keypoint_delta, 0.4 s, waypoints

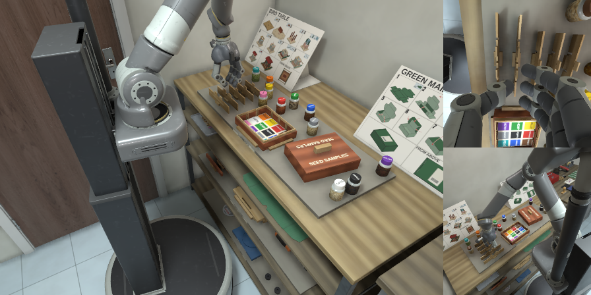R 6 652 1191, 8 100 4, 86 -9 50, 9, tips 0 -17 176, 30 15 178, 0 15 178, -30 15 178. Base. Camera 1633, -2 65 76, 100 3 0

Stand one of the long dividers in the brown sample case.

R495519519498500500506499503t500499500i500500500m500500500r500500500 B500500500
